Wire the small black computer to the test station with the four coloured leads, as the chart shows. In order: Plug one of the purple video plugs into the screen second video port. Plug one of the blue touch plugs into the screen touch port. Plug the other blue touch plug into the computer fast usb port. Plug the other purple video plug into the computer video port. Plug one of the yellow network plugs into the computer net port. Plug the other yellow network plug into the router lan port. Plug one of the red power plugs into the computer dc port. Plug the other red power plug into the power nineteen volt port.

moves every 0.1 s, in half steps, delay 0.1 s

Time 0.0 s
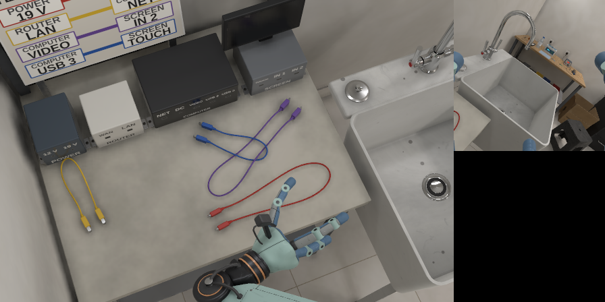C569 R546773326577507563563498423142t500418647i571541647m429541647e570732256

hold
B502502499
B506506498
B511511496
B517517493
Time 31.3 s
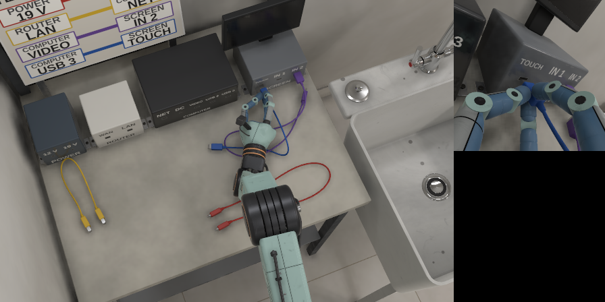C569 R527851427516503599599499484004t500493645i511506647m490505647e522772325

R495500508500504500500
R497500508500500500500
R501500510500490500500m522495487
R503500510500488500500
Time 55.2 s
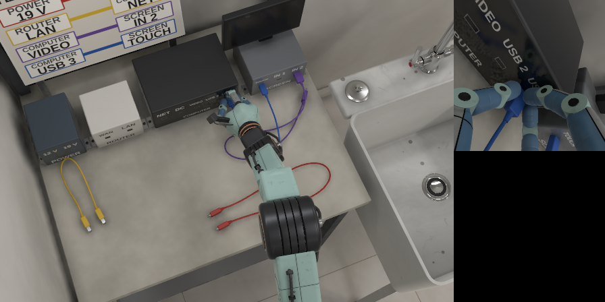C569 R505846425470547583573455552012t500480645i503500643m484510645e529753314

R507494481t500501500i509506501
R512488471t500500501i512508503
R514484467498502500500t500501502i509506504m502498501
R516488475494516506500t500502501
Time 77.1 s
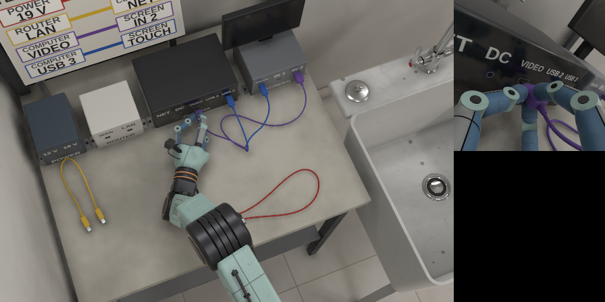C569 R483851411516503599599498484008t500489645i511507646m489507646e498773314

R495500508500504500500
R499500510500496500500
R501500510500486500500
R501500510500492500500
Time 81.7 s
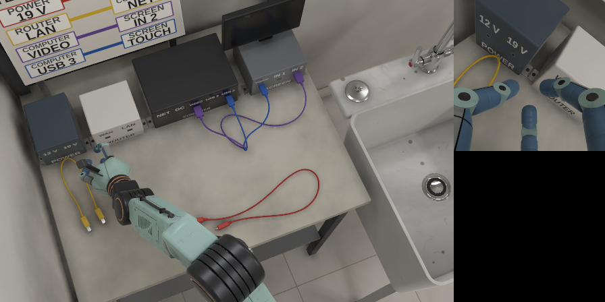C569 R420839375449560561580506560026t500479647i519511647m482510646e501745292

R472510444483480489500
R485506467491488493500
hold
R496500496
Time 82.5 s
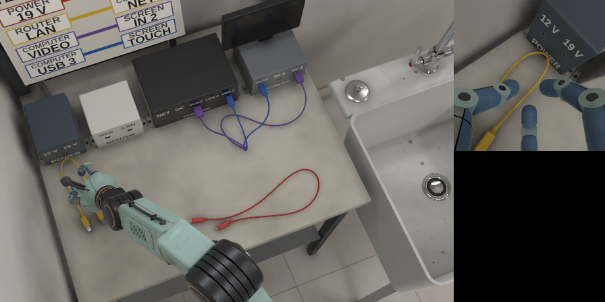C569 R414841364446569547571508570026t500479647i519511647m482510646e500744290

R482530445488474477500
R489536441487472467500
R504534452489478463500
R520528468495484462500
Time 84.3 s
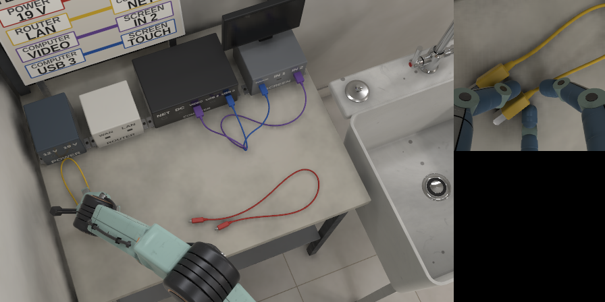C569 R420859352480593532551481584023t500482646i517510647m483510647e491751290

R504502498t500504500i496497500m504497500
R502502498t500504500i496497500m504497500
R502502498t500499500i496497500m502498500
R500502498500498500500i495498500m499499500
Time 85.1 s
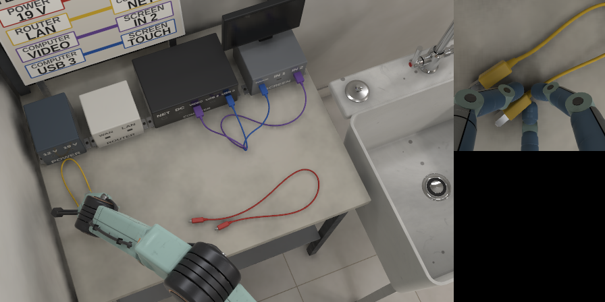C569 R421859352480593532550481585011t500484646i508505647m487508647e491751290

R500496500t500508496i490494493m512492493
R500490500t500511495i487493492m515491492
R502482500t500510495
R504476502
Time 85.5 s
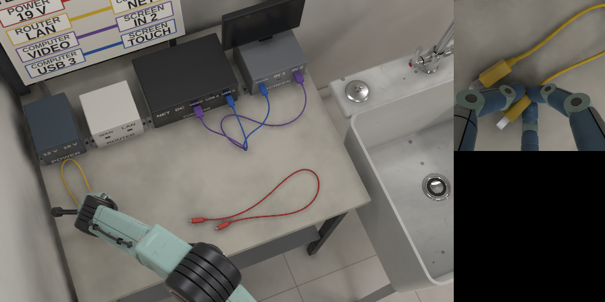C569 R421857352480593532550481585007t500486646i506503645m489507646e491750290

R506472504m512491493
R506472504
R504484502
R502494500
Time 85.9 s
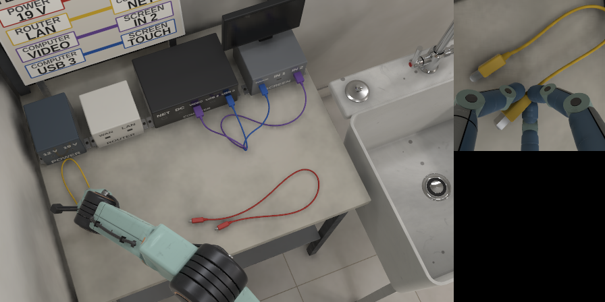C569 R422852352480593532550481585007t500486646i506503645m489507646e494747289

hold
R500500500
R504500502500498500500
R524498504500488500500
R549492510502476502500
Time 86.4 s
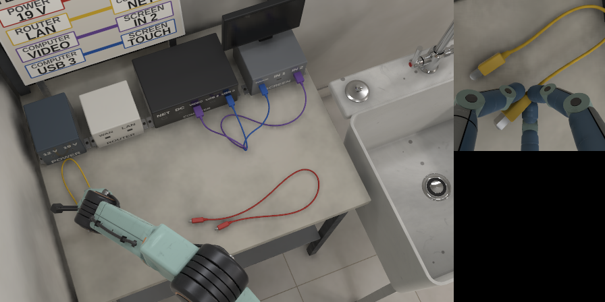C569 R423852352480593532549481585007t500486646i506503645m489507646e494747288

R575488516502464502500
R592488517502458502500
R596492519502454502500
R592494519502452502500
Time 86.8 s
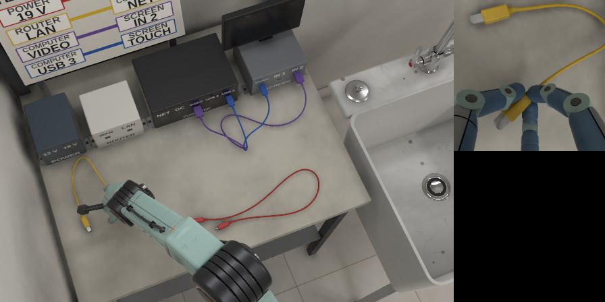C569 R437849355471592528528480594007t500486646i506503645m489507646e505740289

R592498519502450504500
R594500519502446504500
R596502519500444504500
R594500521500444504500
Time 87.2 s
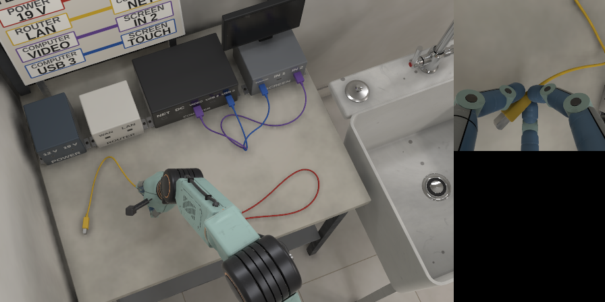C569 R457849358460590517492479597007t500486646i506503645m489507646e516736291

R594502521500442504500
R596504521500442504500
R596504521500444504500
R598504523498442504500
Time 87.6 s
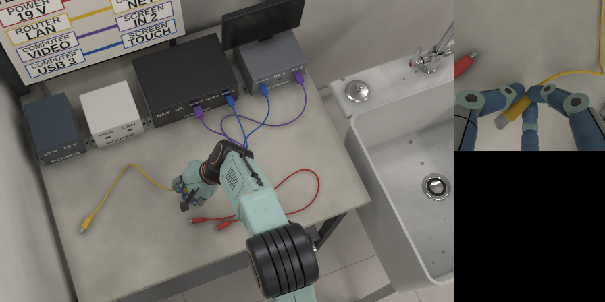C569 R478849362454589499454477586007t500486646i506503645m489507646e524738298

R598506523498446504500
R600512521498452502500
R594522519498462502500
R583532516498476500500
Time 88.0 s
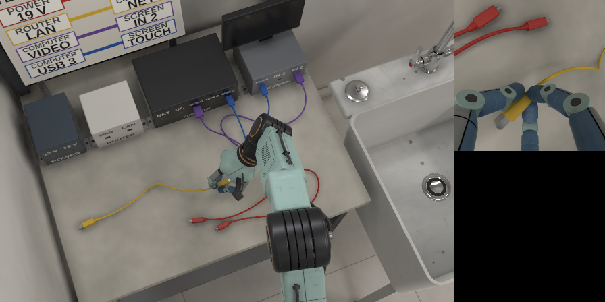C569 R500850366455587480425475561007t500486646i506503645m489507646e532745308

R561536511500486500500
R533536508
R512526503500498498500
hold
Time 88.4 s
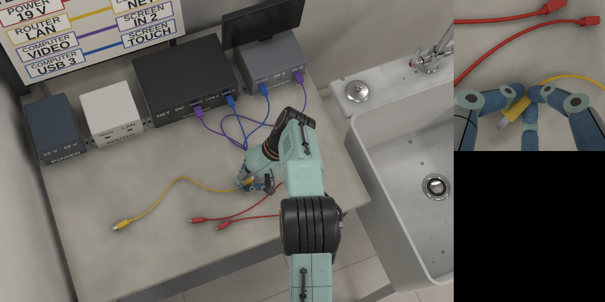C569 R513857368456586474418474551007t500486646i506503645m489507646e537752315

R500502500
hold
Rt500508496i488495492m511491493
Rt500504499i494497497m506496497
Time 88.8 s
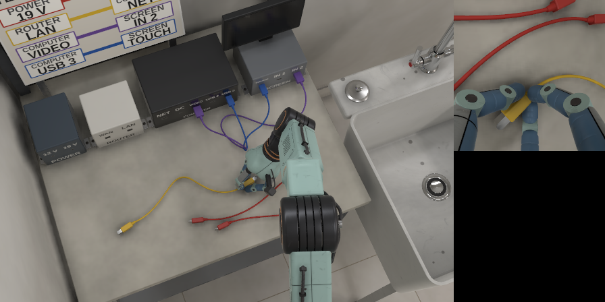C569 R514859369457586474418475551007t500486646i506503645m489507646e537753315

R498500498t500499500i501500500m500501500
Rt500498500i502501500m498501500
Rt500496500i504502500m496502500
Rt500492500i511507500m494503500
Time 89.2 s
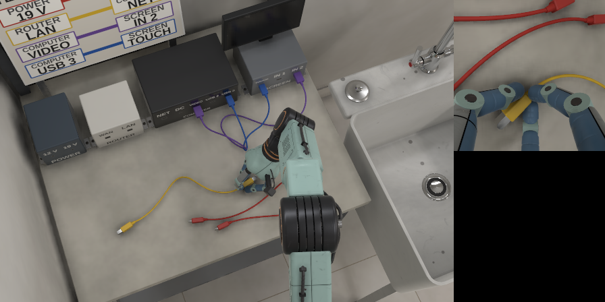C569 R514859368457586474418475551009t500485646i507504646m488509647e537753315

Rt500491501m493503500
Rt500490501i508505501m496501500
Rt500491501m497500500
R500500500t500492502i502501501
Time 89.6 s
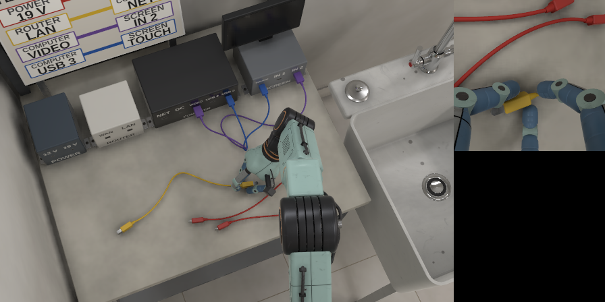C569 R513858368457586474418475551025t500479645i517510646m482511646e537752315

Rt500499501i497499499m502498499
R498498498t500506499i492495496m508495496
R498496498t500511497i487493494m513493494
R500488500i489494494
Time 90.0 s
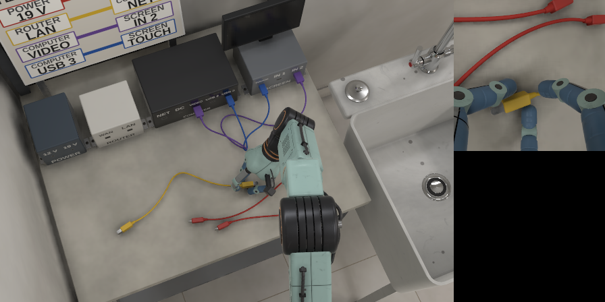C569 R513858368457587474418475551024t500477646i515509645m484509645e537752315

R500480500i495497498m506497498
R500472500t500500501i503502503m498499502
R500464500t500498502i507504505m495500503
R498466502496496496500t500499501i505503503m496499502
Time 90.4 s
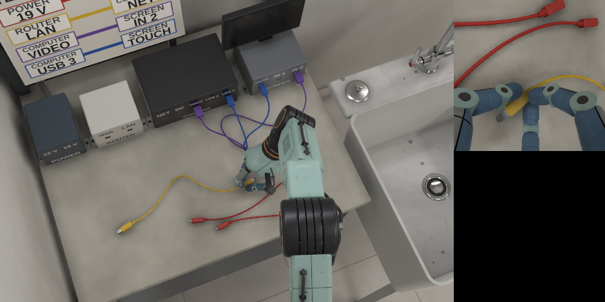C569 R513854368457586474418475551009t500483644i507504642m491507643e537750313

R494472502489492491500t500501500i502501501m499498500
R486476501485484483500t500501500i503502500m498501500
R482474501482478475500i500500501m501501500
R480474502484476469500i501500501
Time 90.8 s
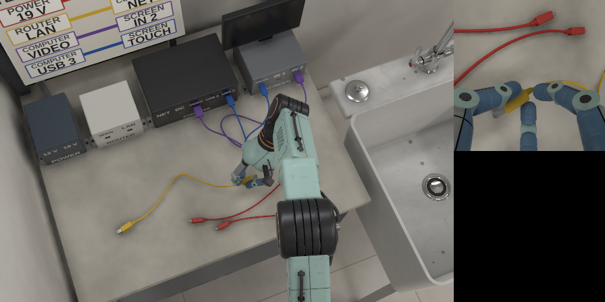C569 R512847368465587465413484547015t500482646i512507645m486507645e535751314

R478480502485474465500t500498500i504502501m498502501
R478488500489470463500
R478496500493468460500t500497501i506503501m495503501
R476500498497468458500i504502501m496502501
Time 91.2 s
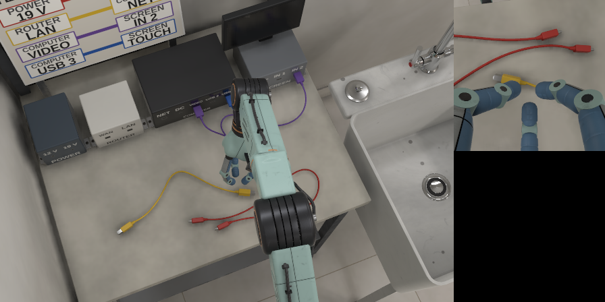C569 R509843368496588452405512529020t500480646i515509646m485509646e526758318

R476502498503466458500
R478502498509464459500
R480502496513464459500
R477504494517462459500
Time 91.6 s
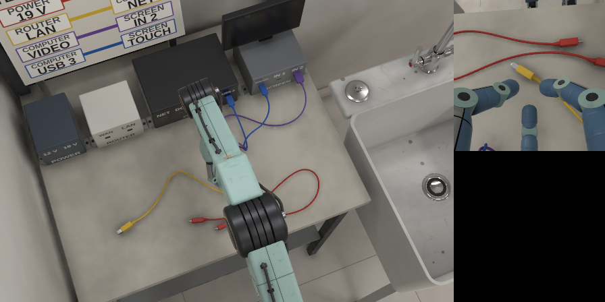C569 R505843368535583457409541506026t500479647i519510647m482511647e513764317

R478510496523458462500
R479516494527456464500
R479520492530456468500
R481522493528458474500
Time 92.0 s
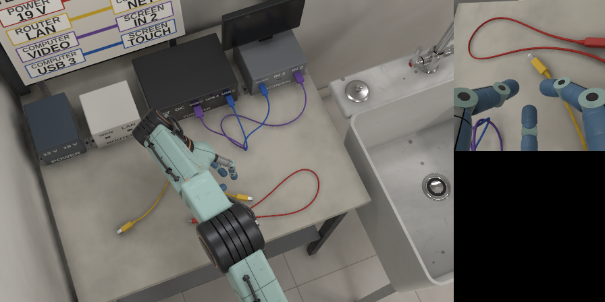C569 R501844368567573485426566490027t500479647i519511647m482511647e502762310

R485520493527464480500
R492516495519476487500
hold
hold
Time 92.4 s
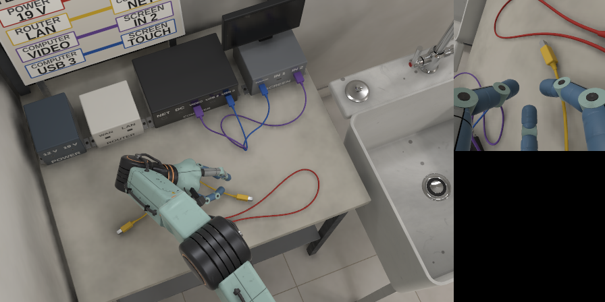C569 R499848367578561517441580486027t500479647i519511647m482511647e496759304

hold
R502500500500502500500
R514506493500514500500
R529514488500530500500
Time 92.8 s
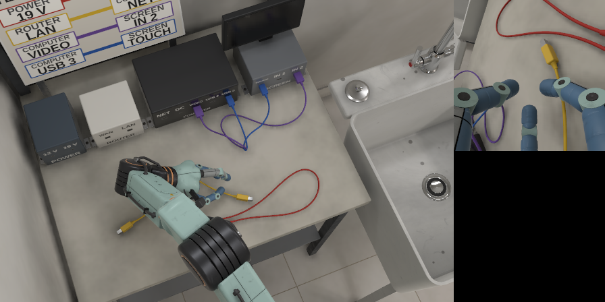C569 R499848367578560517441580486027t500479647i519511647m482511647e496759303

R539518485500538500500
R541522483500540500500
R537524483500536500500
R533528485500532500500
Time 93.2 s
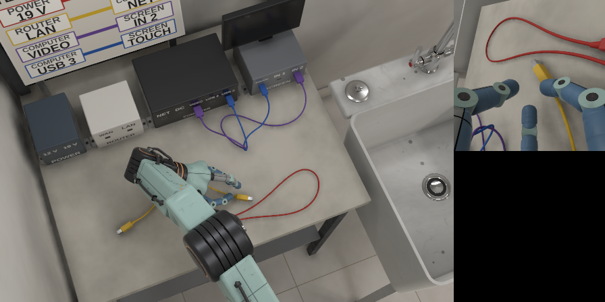C569 R506852363580560497440580502027t500479647i519511647m482511647e498763308

R521530492500520502500
R512528497
R504516498
hold
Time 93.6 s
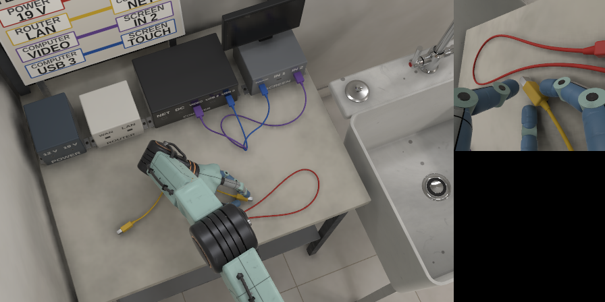C569 R511858361578561485440580511027t500479647i519511647m482511647e500767312

hold
Rm500502500
Rt500505500i496499500m505499500
R502498500
R502496500500502500500t500505500
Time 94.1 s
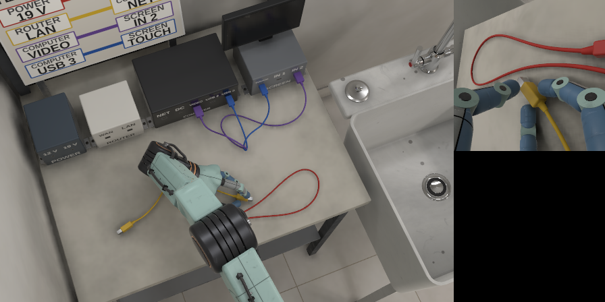C569 R511858361578561485440579511022t500481647i517509646m483509646e500768312

Rt500505500i496498500m504498500
R498500500t500505500i496498500m504498500
R496502500t500505500m504498500
Rt500505500i500501500m500501500
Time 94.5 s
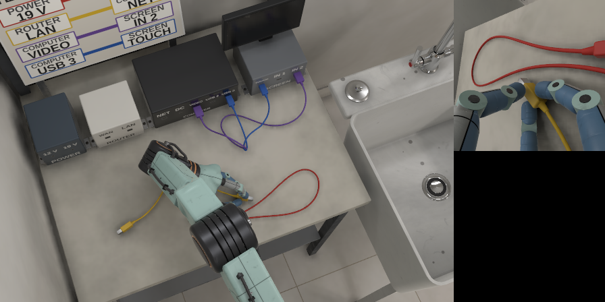C569 R511858361578561484440579512013t500487647i514507647m487507647e500767312

Rt500505500m500501500
Rt500505500
Ri499500500m502500500
R500498500t500503498i493496497m507496497
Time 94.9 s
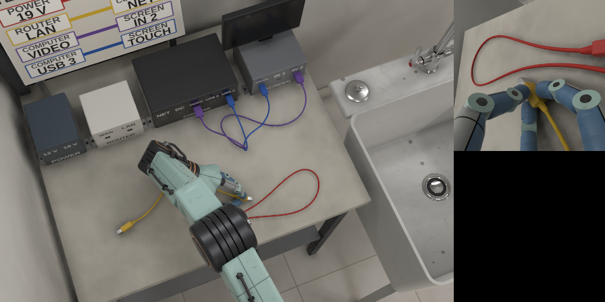C569 R511858361578561484440579512010t500492647i514508647m487507647e500768312

R500494500t500507495i488493494m512493493
R500490500t500509493i485491491m515492491
R500482500t500508495i486493492
R500476500
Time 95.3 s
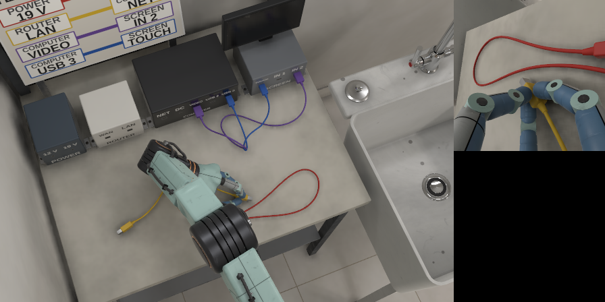C569 R511857361578561484440579512005t500495645i513506646m489505646e500767312

R500472500
R500470500i486495493
R500480500
hold
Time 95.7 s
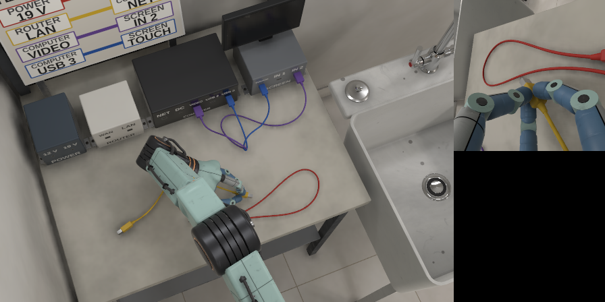C569 R511850361578561485440579512005t500495645i512506646m489505646e501764311

R500500500500500498500
hold
R500498500498498500500
R496480504494492500500
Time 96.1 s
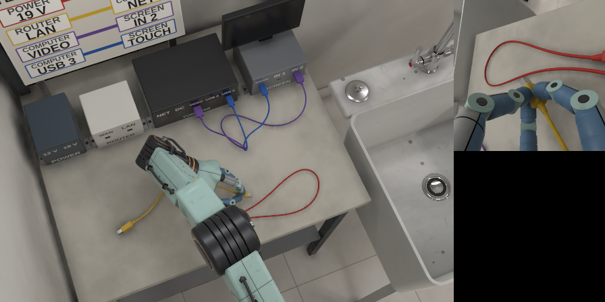C569 R511850361578560485441580511005t500495645i512506646m489505646e501763310

R489464509488484501500
R477464514480470502500t500506497i485495492m514495492
R471472518472458500500
R467480519468452498500
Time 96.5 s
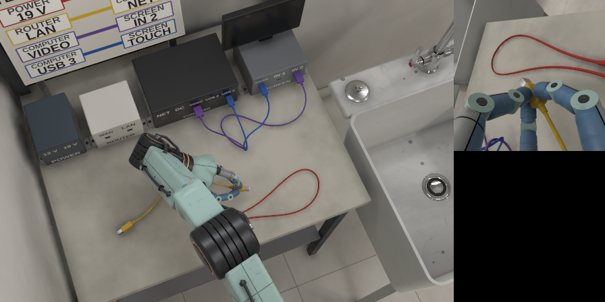C569 R507844363580560491440579491005t500495645i512506646m489505646e500761309

R467486521468452496500
R465488521467452492500
R467492521469452488500
R467496519471452486500
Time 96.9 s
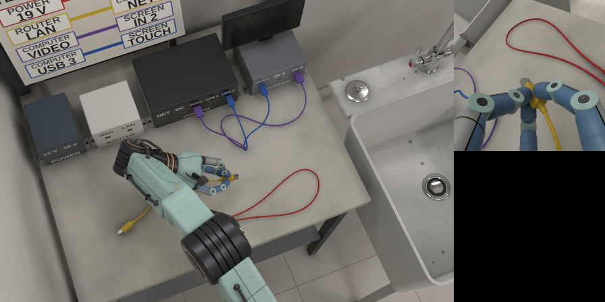C569 R500840368582556506453574452005t500495645i512506646m488505646e497762306

R467500519471452484500
R465502521473450482500m515496492
R467502521474450480500
R467500519476452476500
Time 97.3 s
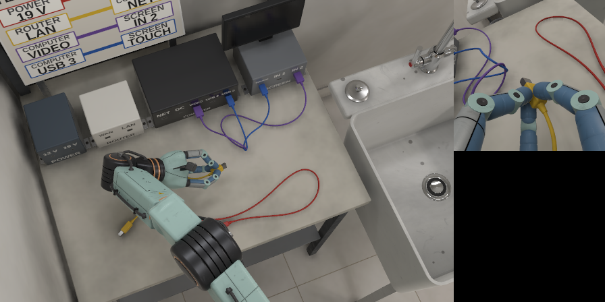C569 R493840373583549525485564425005t500495645i512506646m489506646e492764304

R467500519480452475500
R467502519482452473500t500507496i487493493m513493493
R467502519482450471500
R469502518486450471500
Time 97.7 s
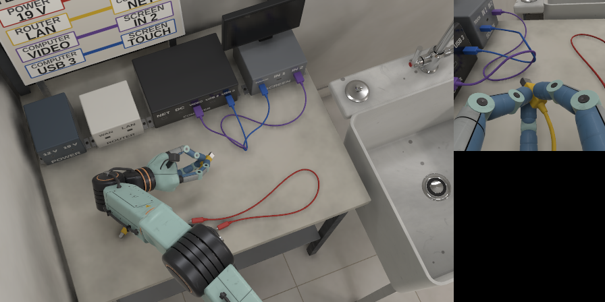C569 R486840378579539548526550417005t500495645i512506646m488505646e488764301

R469502518490452471500
R469504518492452469500
R471508518494452468500
R471514518498452468500
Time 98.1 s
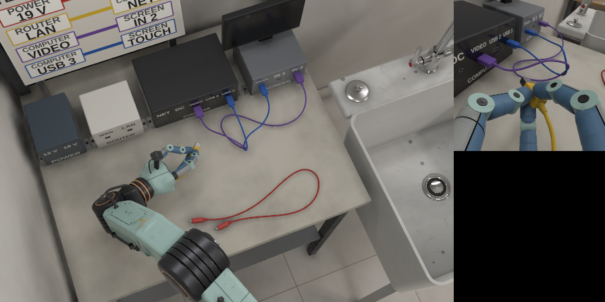C569 R479840383565527571564532430005t500495645i512506646m488505646e487763299

R469518520499450466500
R469522520503450466500
R472526522506452467500
R470530530508454471500
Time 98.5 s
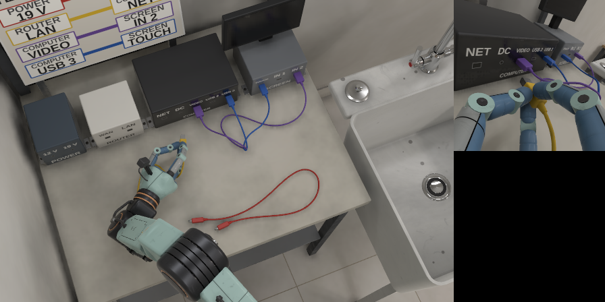C569 R471844389540513591590512459005t500495645i512506646m488505646e486765299

R469530538510456475500
R473528542509470483500
R481522542503486492500
R490512527
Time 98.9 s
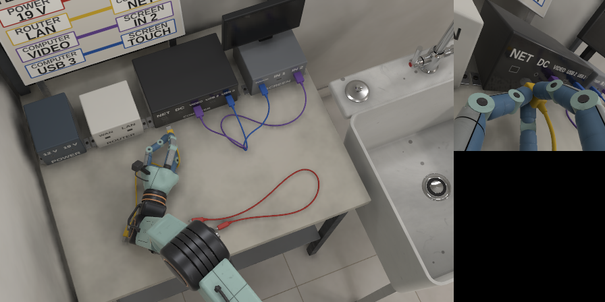C569 R465850397517503599599498483005t500495645i512506646m488505646e487772305

hold
hold
hold
R500500500
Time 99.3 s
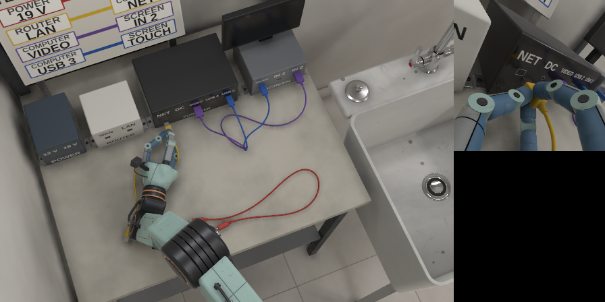C569 R464851399515503599599497485005t500495645i512506646m488505646e487774307

hold
hold
R498498504500498502500t500508496i485493492m515493492
R497496510t500509495i484492491m516493491
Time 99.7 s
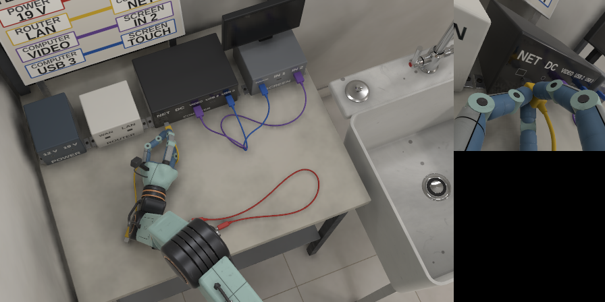C569 R464851399515503599599497485005t500495645i512506646m488505646e487774307

R497496512
R497498508
R497500508
R495500508
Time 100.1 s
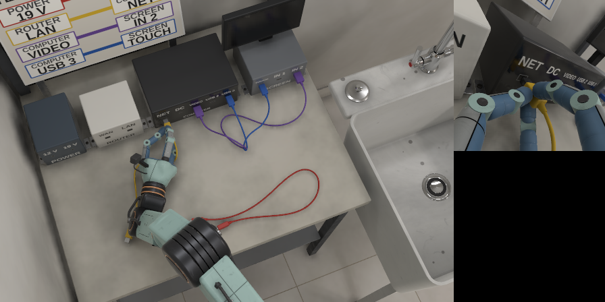C569 R463850402515503599599498485005t500495645i512506646m488505646e487774307

R495500510500502500500
R495500510
R499500510498494500500
R503500512498488502500
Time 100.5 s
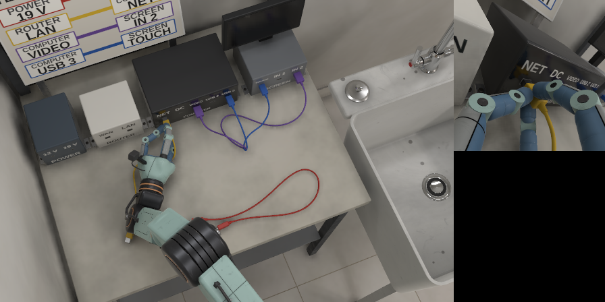C569 R462850403515503599599498485004t500496644i512506646m489505646e487776308

R501500512500494502500
R497500510502504500500
hold
hold
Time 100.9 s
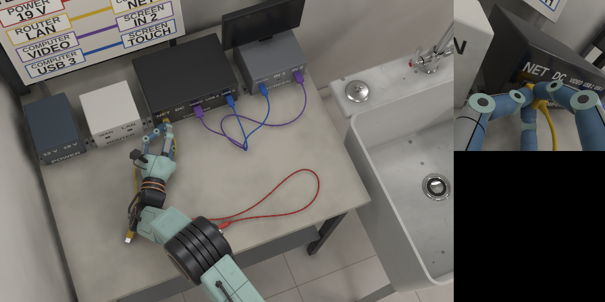C569 R462850404513503599599498487004t500496644i512506646m489505646e488776308

hold
R501500510t500510494i481490489m519490488
R499502512t500511494i481490488
R499502514
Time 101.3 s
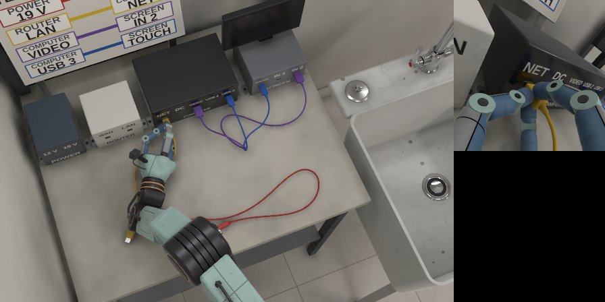C569 R462850405513503599599498487003t500497644i512506646m489505646e487776308

R497502516t500510494m520490488
R499500516m520490487
R501500516
R501500516
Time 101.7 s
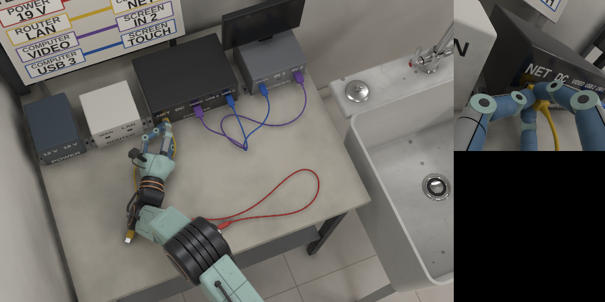C569 R461850405513503599599498487002t500499643i512506645m489505646e487777308

R499498518
hold
R501500518
R501500516
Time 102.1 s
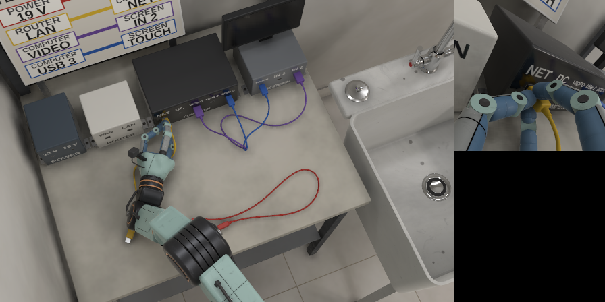C569 R461850406513503599599498487001t500500642i512506645m489505645e487777309

hold
hold
hold
hold
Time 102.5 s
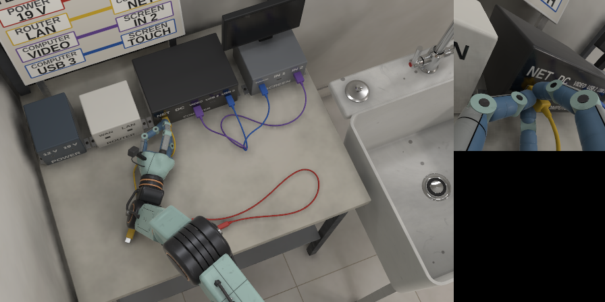C569 R461850406513503599599498487001t500500642i512505645m489505645e487777309

R501500514
R501502516
R501502516
R501502516
